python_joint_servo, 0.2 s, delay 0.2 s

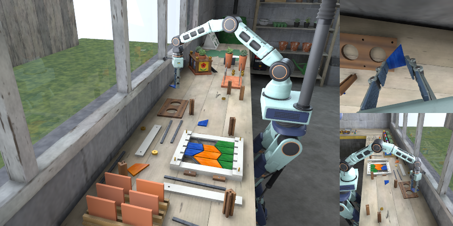R joints 18 50 4 66 -4 64 -37, 635 -174 123, 1 0 -100, 38 -92 1, 51. Torso joints 384. Base. Camera 257 1455 708, 23 -87 -43, -97 -26 1
arm.servo_j([0.319, 0.870, 0.072, 1.154, -0.062, 1.109, -0.638])
arm.gripper.move(0.051)
torso.move(0.384)
base.move(0.000, 0.000, 0.000)

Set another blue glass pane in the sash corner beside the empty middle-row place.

arm.servo_j([0.258, 0.680, 0.197, 1.440, -0.145, 1.035, -0.936])
arm.gripper.move(0.046)
